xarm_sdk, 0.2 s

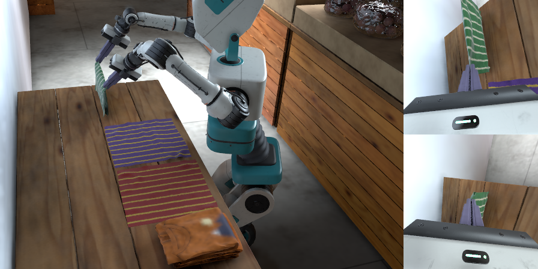R 676 -365 969, 58 10 -81, -75 -31 -58, 2. L 577 -118 966, 64 -24 -73, -76 -31 -57, 2. Base. Camera 99 1638 1864, 3 -85 -53, -100 -7 6
right.set_servo_cartesian([675.7, -364.8, 969.3, -144.6, -6.1, -71.7])
right.set_gripper_position(13)
left.set_servo_cartesian([577.2, -117.7, 966.2, -142.0, -22.4, -84.3])
left.set_gripper_position(13)
base.move(0.0, 0.0, 0.0)

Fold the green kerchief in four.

right.set_gripper_position(21)
left.set_servo_cartesian([577.2, -117.7, 966.2, -141.9, -22.4, -84.3])
left.set_gripper_position(12)
